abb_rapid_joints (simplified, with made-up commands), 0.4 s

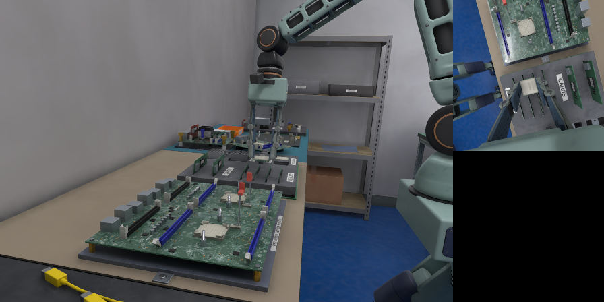R joints 29 13 15 110 11 60 71, 446 -49 78, 1 23 -97, 100 -1 1, 39. Torso joints 271. Base. Camera 354 792 252, 21 -96 -21, -97 -22 3
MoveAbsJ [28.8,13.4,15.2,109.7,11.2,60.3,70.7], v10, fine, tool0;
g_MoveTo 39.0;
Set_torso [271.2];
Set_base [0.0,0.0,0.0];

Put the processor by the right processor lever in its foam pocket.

MoveAbsJ [36.8,16.0,9.7,105.9,9.8,64.4,58.1], v300, fine, tool0;
g_MoveTo 29.7;
